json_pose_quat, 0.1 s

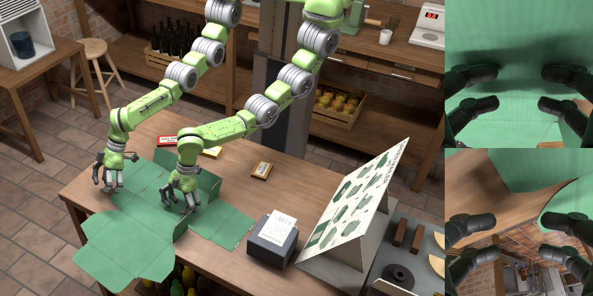R 805 -201 51, 52 -5 -85, 36 92 16, 40, tips 18 -28 131, 18 28 130, -18 28 130, -18 -28 130. L 710 36 8, 34 -1 -94, 4 100 0, 39, tips 19 28 131, 18 -27 130, -18 -28 130, -18 28 130. Base. Camera 1350 647 1071, -61 -41 -67, -55 83 -1
{"right": {"position": [0.805, -0.201, 0.051], "rotation": [0.271, 0.202, 0.941, 0.029], "gripper": 0.040, "thumb": [0.018, -0.028, 0.131], "index": [0.018, 0.028, 0.130], "middle": [-0.018, 0.028, 0.130], "ring": [-0.018, -0.028, 0.130]}, "left": {"position": [0.710, 0.036, 0.008], "rotation": [0.172, 0.017, 0.985, -0.004], "gripper": 0.039, "thumb": [0.019, 0.028, 0.131], "index": [0.018, -0.027, 0.130], "middle": [-0.018, -0.028, 0.130], "ring": [-0.018, 0.028, 0.130]}, "base": [0.000, 0.000, 0.000]}

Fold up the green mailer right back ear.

{"right": {"position": [0.806, -0.199, 0.036], "rotation": [0.270, 0.202, 0.941, 0.029], "thumb": [0.018, -0.029, 0.131], "index": [0.018, 0.029, 0.130]}, "left": {"position": [0.708, 0.037, -0.007], "rotation": [0.171, 0.016, 0.985, -0.003], "gripper": 0.045, "thumb": [0.019, 0.029, 0.134], "index": [0.018, -0.032, 0.134], "ring": [-0.018, 0.029, 0.131]}}
